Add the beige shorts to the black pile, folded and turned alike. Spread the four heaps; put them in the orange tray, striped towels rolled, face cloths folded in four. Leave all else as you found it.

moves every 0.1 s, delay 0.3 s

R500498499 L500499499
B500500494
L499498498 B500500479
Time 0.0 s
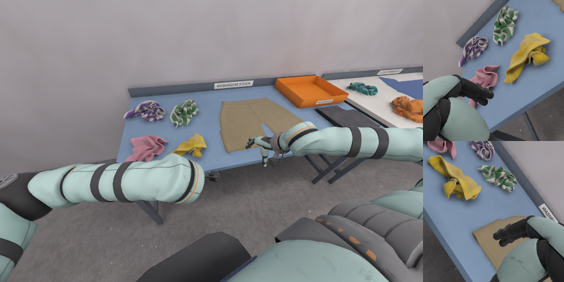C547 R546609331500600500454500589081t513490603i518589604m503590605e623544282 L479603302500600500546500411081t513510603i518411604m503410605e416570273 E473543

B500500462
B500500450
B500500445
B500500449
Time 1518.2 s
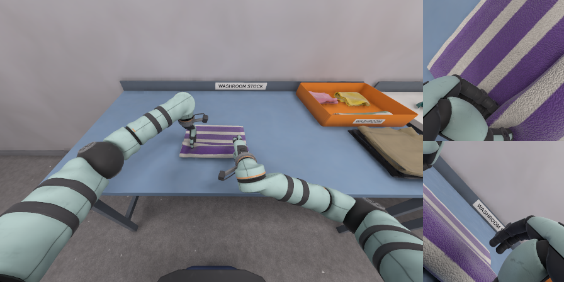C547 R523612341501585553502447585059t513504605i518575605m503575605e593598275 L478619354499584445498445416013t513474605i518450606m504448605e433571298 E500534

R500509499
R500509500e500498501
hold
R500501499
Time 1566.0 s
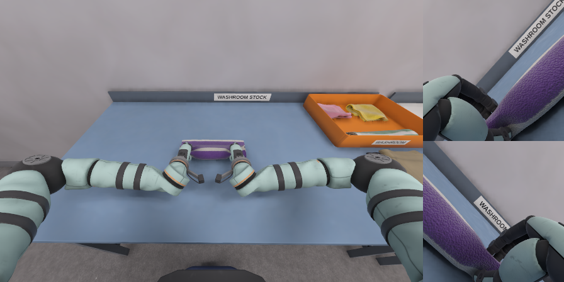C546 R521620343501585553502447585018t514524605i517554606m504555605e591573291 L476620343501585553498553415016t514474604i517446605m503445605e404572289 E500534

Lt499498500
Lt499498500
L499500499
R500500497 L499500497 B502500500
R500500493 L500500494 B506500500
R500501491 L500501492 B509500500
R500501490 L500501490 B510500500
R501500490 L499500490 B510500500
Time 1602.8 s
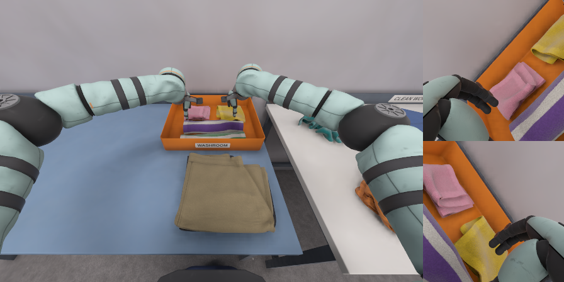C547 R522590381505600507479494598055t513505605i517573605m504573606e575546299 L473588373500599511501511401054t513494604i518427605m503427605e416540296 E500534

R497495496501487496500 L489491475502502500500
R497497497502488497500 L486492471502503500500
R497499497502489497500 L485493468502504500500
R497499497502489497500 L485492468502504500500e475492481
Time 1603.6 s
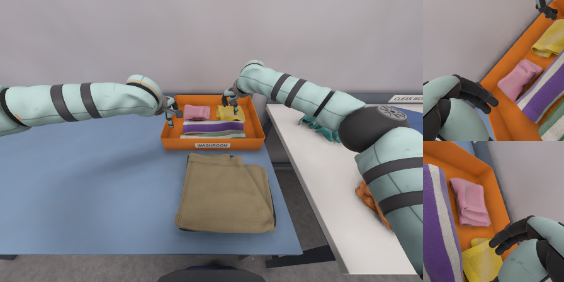C547 R519588380514598514443496582055t513505605i517573605m504573606e576548299 L463581352501598518495519402054t513494604i518427605m503427605e396534284 E500534

R498498498502489497500 L485492469501503500500
R498499497502489497500 L486492469502504500500
R498499497502489497500 L486493468502504500500
R498499497502490497500 L487493470502504500500
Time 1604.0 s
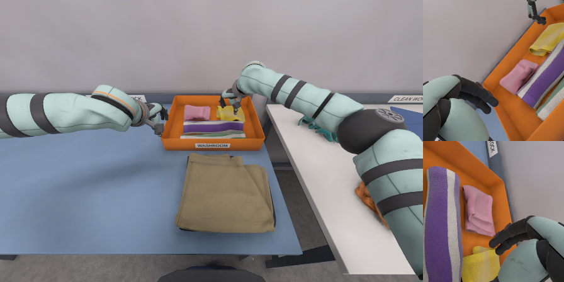C547 R518588379516597519431497572055t513505605i517573605m504573606e576549299 L458579341502598522490522403054t513494604i518427605m503427605e386532274 E500534

R500498497501494498500 L492495482
R501498498
L500499499
hold
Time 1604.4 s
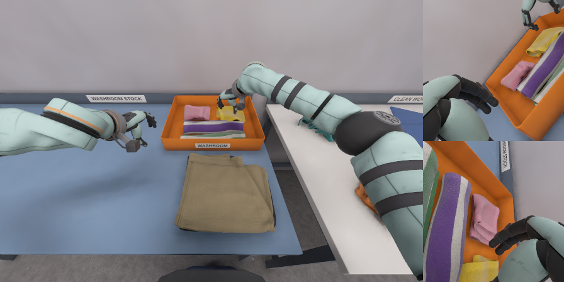C547 R517588379517595525418499558055t513505605i517573605m504573606e576550299 L451576326504596526485526405054t513494604i518427605m503427605e377530261 E500534

hold
hold
hold
hold
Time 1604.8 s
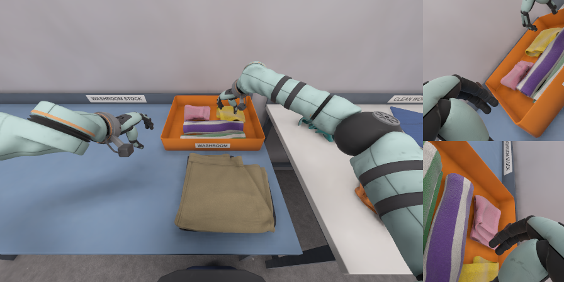C547 R517588379517595525417500557055t513505605i517573605m504573606e576550299 L450576325504597526484526405054t513494604i518427605m503427605e377530259 E500534

R501498499
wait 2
R502498498
R505498499500501500500 B499500502
R509498500500502500500 B497500507
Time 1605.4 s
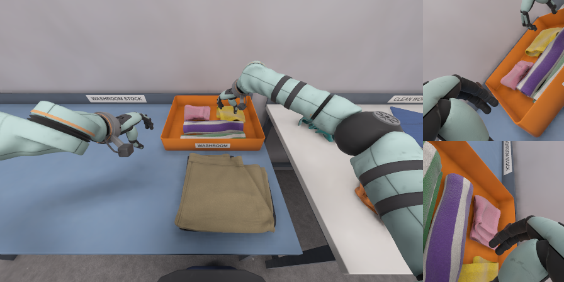C547 R517588379517595525418500557055t513505605i517573605m504573606e576550299 L450576325504597526484526405054t513494604i518427605m503427605e377530259 E500534

R514498501500502500500 B495500511
R518498501500503500500 B494500515
R522498502500504500500e508498498 B493500517
R524498503500504500500 B493500519
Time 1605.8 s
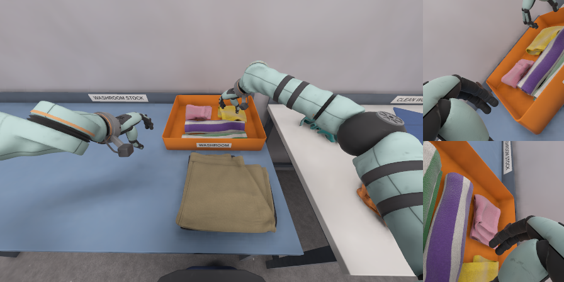C547 R520588379518595525419500558055t513505605i517573605m504573606e577550299 L450576324504597525484526405054t513494604i518427605m503427605e377530260 E500534

R524498503501503500500 B493500519
R521499502500503500500 B493500518
R519499501500503500500 B493500515
R515499500500502500500 B495500512
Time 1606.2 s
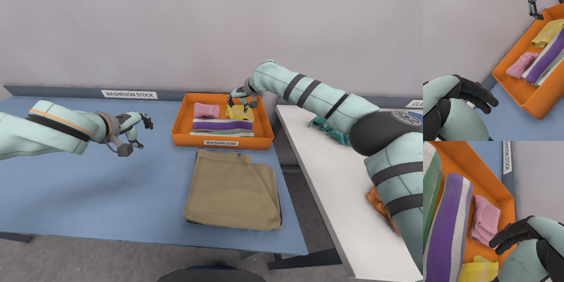C547 R529587381519595524422500562055t513505605i517573605m504573606e582549298 L450575324504597526484526405054t513494604i518427605m503427605e377530261 E500534

R510498500500502500500 B497500508
R505499500 L501499500
R504499500 B500500501
R504499499 B500500502
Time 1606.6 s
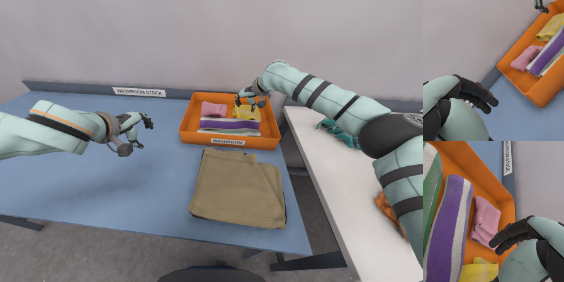C547 R537588382520595524424500565055t513505605i517573605m504573606e586550297 L450575325504597526484526405054t513494604i518427605m503427605e377530260 E500534

R505498497500501500500 B500500503
R507497496 B500500505
R508498496500501500500 B500500506
R509499496500502500500 B500500508
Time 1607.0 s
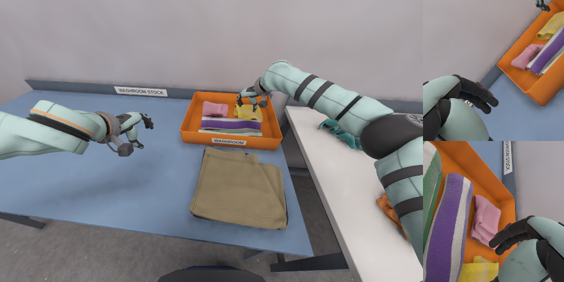C547 R538588382520595523425500566055t513505605i517573605m504573606e586549295 L450575324504597525484526405054t513494604i518427605m503427605e377530259 E500534

R512499496500502500500 B500500509
R514498496500502500500 B500500510
R515498495500502500500 B500500512
R516498494500503500500 B500500513
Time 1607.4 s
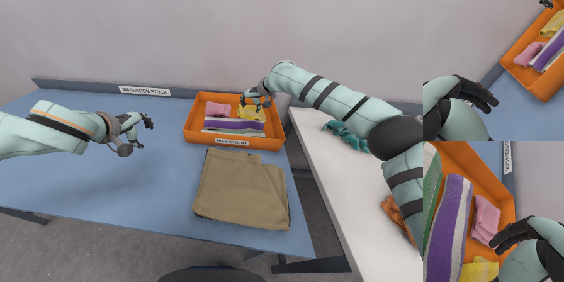C547 R542588381521595523426500568055t513505605i517573605m504573606e590549294 L450575324504597526484526405054t513494604i518427605m503427605e377530260 E500534

R517498494500503500500 B500500514
R520499494500503500500 B500500515
R520499493500503500500 B500500516
R521499492500503500500 B500500517
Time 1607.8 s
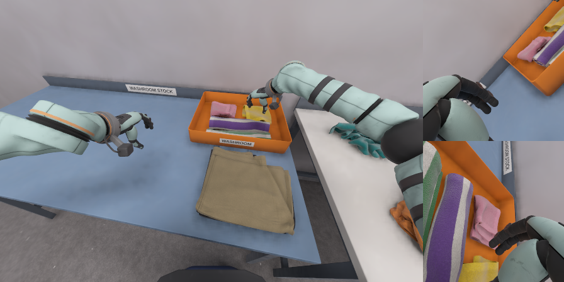C547 R549588379522595522429500571055t513505605i517573605m504573606e595549292 L450575324504597526484526405054t513494604i518427605m503427605e377530260 E500534

R523498491500504500500 B500500519
R524498490500504500500 B500500520
R524498490500504500500e514495488 B500500520
R524498490500504500500 B500500520
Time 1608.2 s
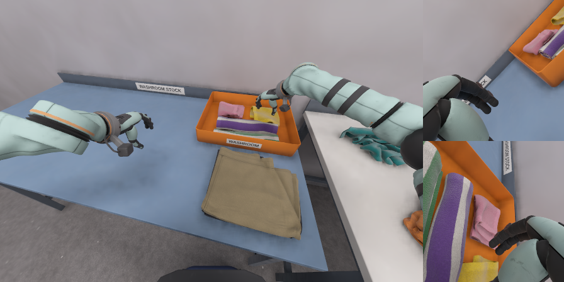C547 R558588377523595521433500574055t513505605i517573605m504573606e601549287 L450575324504597526484526405054t513494604i518427605m503427605e377530260 E500534

R525499489499504500500 B500500521
R526499488499505500500 B500500522
R527498487500505500500 B500500523
R527498486500504500500 B500500523
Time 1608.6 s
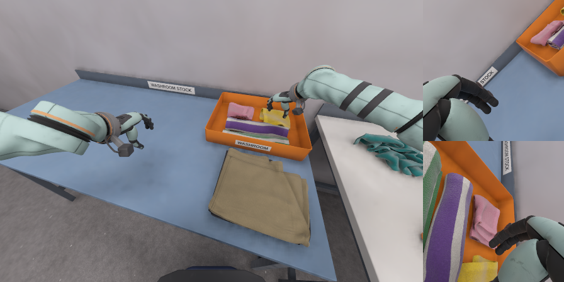C547 R569588373524595520437499578055t513505605i517573605m504573606e608547282 L450576325504597526484526405054t513494604i518427605m503427605e377530260 E500534

R527499486500505500500 B500500524
R527498485500505500500 B500500524
R526498484500505500500 B500500524
R526498484500505500500 B500500524
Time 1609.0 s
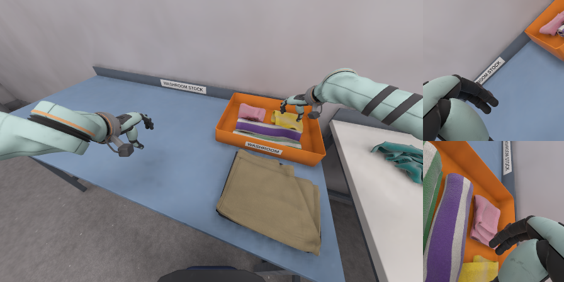C547 R581588367525595518443499582055t513505605i517573605m504573606e615546274 L450576325504597526484526405054t513494604i518427605m503427605e377530261 E500534

R526499484499505500500 B500500524
R526499484499505500500 B500500524
R526498483500505500500 B500500524
R525498482500504500500 B500500524
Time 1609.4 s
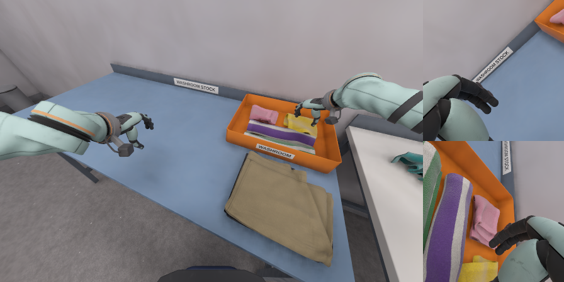C547 R593588361526595516450499586055t513505605i517573605m504573606e622544266 L450576325504597526484526405054t513494604i518427605m503427605e377530261 E500534

R524499482499504500500 B500500523
R523498482500505500500 B500500523
R522498482500505499500 B500500523
R521498482500504500500 B500500522
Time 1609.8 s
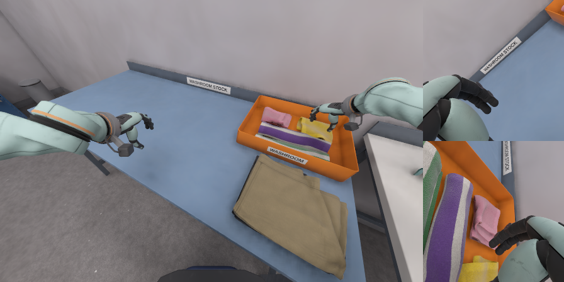C547 R605588353527595514456499590055t513505605i517573605m504573606e626541257 L450576325504597526484526405054t513494604i518427605m503427605e377530261 E500534

R521499482499504500500 B500500521
R520498483499504500500 B500500520
R519498483500504500500 B500500520
R517498483500504500500 B500500519
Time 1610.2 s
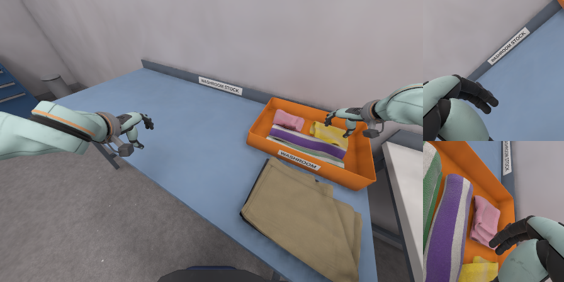C547 R615588346528595512462499593055t513505605i517573605m504573606e629538248 L450576325504597526484526405054t513494604i518427605m503427605e377530261 E500534

R516499484500504500500 B500500518
R515499485500504500500 B500500517
R514498485500503500500 B500500516
R513498486500503500500 B500500515
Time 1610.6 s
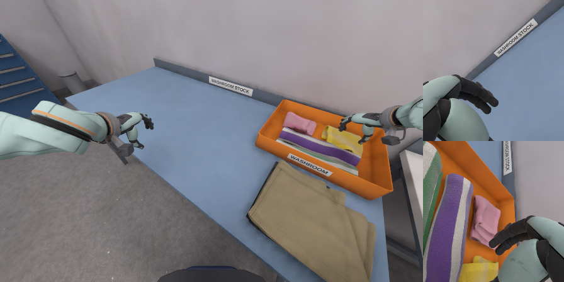C547 R623588339529595510468500595055t513505605i517573605m504573606e630534241 L450576325504597526484526405054t513494604i518427605m503427605e377530261 E500534

R512498487 B500500513
R510498488500502500500 B500500512
R509498489500503500500 B500500511
R508498490 B500500510
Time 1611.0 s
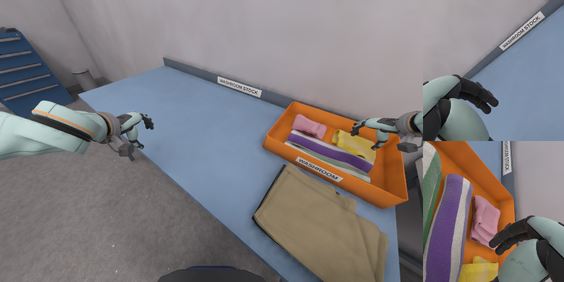C547 R629588333529595509473499596055t513505605i517573605m504573606e630531235 L450576325504597526484526405054t513494604i518427605m503427605e377530261 E500534

R507499491499501500500 B500500509
R506499492500502500500 B500500507
R504498494 B500500506
R503498495 B500500505
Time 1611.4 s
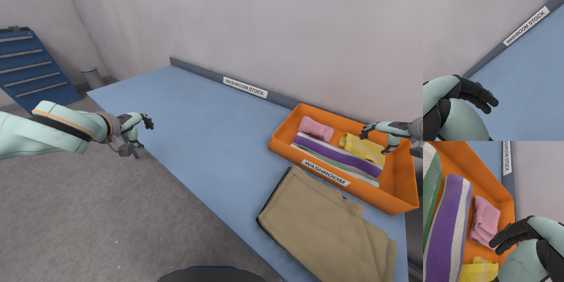C547 R634588328529595508476500597055t513505605i517573605m504573606e630529231 L450576325504597526484526405054t513494604i518427605m503427605e376530260 E500534

R502498496
B500500501
R500498499500501500500
hold
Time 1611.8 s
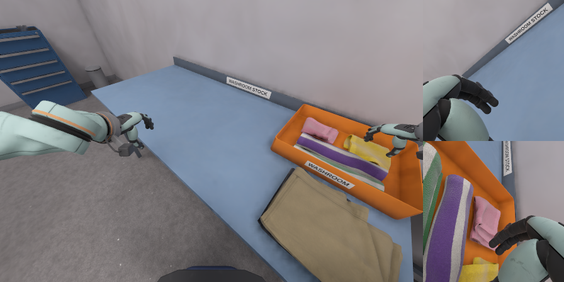C547 R636588326530595508477499597055t513505605i517573605m504573606e630527230 L450576325504597526484526405054t513494604i518427605m503427605e376530260 E500534

hold
E498500
E482498
E453495
E419490
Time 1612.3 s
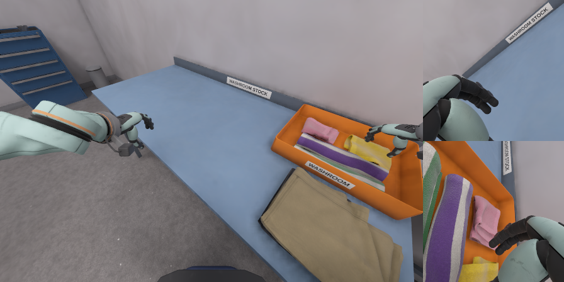C547 R636588326530595507478499598055t513505605i517573605m504573606e629527229 L450576325504597526484526405054t513494604i518427605m503427605e376530260 E500534

E391486
E378484
E381485
E401488
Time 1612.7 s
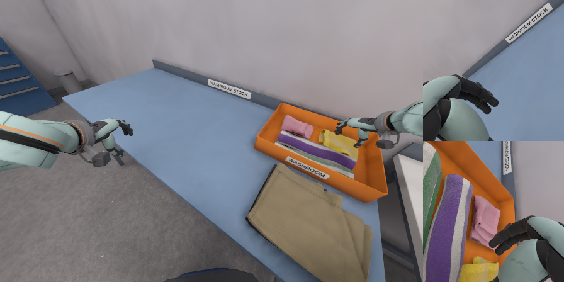C545 R618589347528595512462500593055t513505605i517573605m504573606e627528251 L434576315500597526500526403054t513494604i518427605m503427605e373531239 E490533

E434492
hold
hold
hold
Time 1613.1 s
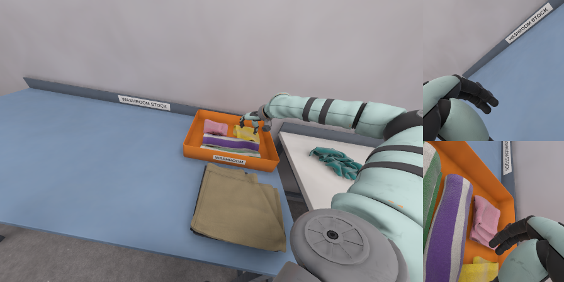C539 R546591389519595524422500563055t513505605i517573605m504573606e600530309 L400578272487597522547526415054t513494604i518427605m503427605e383533176 E461529

hold
hold
hold
R499502509500495500500
